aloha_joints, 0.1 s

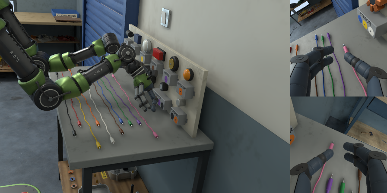R joints -15 25 91 -35 -85 141, 644 -251 98, 0 -82 -57, -87 -29 41, 19, tips 0 -19 146, 12 18 147, -12 18 147. L joints -11 23 93 -32 -82 136, 647 289 98, 4 82 -57, 86 -32 -41, 19, tips 0 19 145, 12 -17 146, -12 -17 146. Torso joints 547. Base. Camera 229 -1190 580, 35 85 -39, 93 -34 9
[-0.188, 0.397, 1.631, -0.563, -1.434, 2.373, 0.15, 0.000, 0.019, 0.145, 0.012, -0.017, 0.146, -0.012, -0.017, 0.146, -0.260, 0.430, 1.581, -0.616, -1.479, 2.467, 0.15, 0.000, -0.019, 0.146, 0.012, 0.018, 0.147, -0.012, 0.018, 0.147, 0.547, 0.000, 0.000, 0.000]

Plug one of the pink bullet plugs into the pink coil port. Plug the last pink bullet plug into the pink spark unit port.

[-0.123, 0.436, 1.458, -0.582, -1.317, 2.455, 0.16, 0.000, 0.019, 0.145, 0.012, -0.018, 0.147, -0.012, -0.018, 0.147, -0.200, 0.482, 1.387, -0.650, -1.382, 2.590, 0.15, 0.000, -0.019, 0.146, 0.012, 0.018, 0.147, -0.012, 0.018, 0.147, 0.547, 0.000, 0.000, 0.000]
